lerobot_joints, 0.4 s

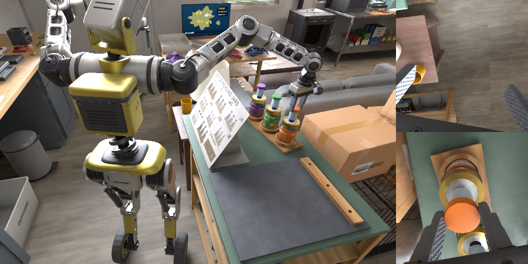R joints 117 37 108 70 57 69 51, 250 -681 987, 4 3 -100, -53 85 0, 41. L joints 121 21 -104 78 -62 93 -125, 477 86 1156, 0 0 -100, 0 100 0, 110. Torso joints 443. Base. Camera -659 -343 1530, 78 8 -62, 11 -99 1
{"right_j1.pos": 117.3, "right_j2.pos": 37.0, "right_j3.pos": 108.3, "right_j4.pos": 70.0, "right_j5.pos": 57.3, "right_j6.pos": 69.4, "right_j7.pos": 51.1, "right_grip.pos": 37, "left_j1.pos": 120.7, "left_j2.pos": 20.9, "left_j3.pos": -104.3, "left_j4.pos": 78.5, "left_j5.pos": -61.7, "left_j6.pos": 93.4, "left_j7.pos": -125.2, "left_grip.pos": 100, "t1.pos": 442.5, "forward.pos": 0.0, "left.pos": 0.0, "turn_left.pos": 0.0}

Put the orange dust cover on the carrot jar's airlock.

{"right_j1.pos": 117.8, "right_j2.pos": 36.7, "right_j3.pos": 107.7, "right_j4.pos": 70.0, "right_j5.pos": 57.1, "right_j6.pos": 69.9, "right_j7.pos": 51.2, "right_grip.pos": 47, "left_j1.pos": 120.7, "left_j2.pos": 20.9, "left_j3.pos": -104.3, "left_j4.pos": 78.5, "left_j5.pos": -61.7, "left_j6.pos": 93.4, "left_j7.pos": -125.2, "left_grip.pos": 100, "t1.pos": 442.6, "forward.pos": 0.0, "left.pos": 0.0, "turn_left.pos": 0.0}
